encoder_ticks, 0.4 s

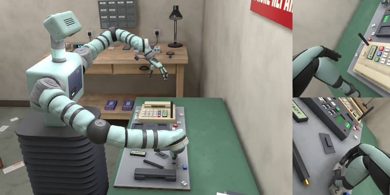R joints 67 46 -59 49 140 -85 -57, 589 -240 20, 0 0 -100, 6 100 0, 8, tips 15 23 91, 15 52 92, 5 36 62. L joints 93 89 -81 118 101 -58 46, 492 253 216, 0 0 -100, -91 42 0, 81, tips 13 10 103, 18 -89 104, 3 -90 105. Torso joints 259. Base. Camera 577 -1141 756, -10 90 -43, 99 10 -3
2810,2571,1371,2608,3636,1086,1396,8,15,23,91,15,52,92,5,36,62,3104,3064,1127,3392,3194,1391,2571,81,13,10,103,18,-89,104,3,-90,105,259,0,0,2048

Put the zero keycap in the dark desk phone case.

2810,2574,1371,2614,3635,1087,1399,0,15,30,88,16,45,89,5,37,58,3104,3064,1127,3392,3194,1391,2571,81,13,10,103,18,-89,104,3,-90,105,259,0,0,2048
